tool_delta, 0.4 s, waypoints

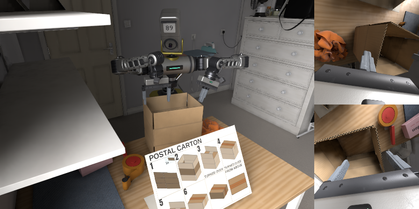R -10 424 912, 0 100 0, -97 0 -25, 110. L 228 465 994, -36 89 -27, -88 -43 -23, 0. Base. Camera 1495, -1 44 90, 100 2 0

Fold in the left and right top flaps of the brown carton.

R502500528500500498500 L496509504500501498500 B500500500
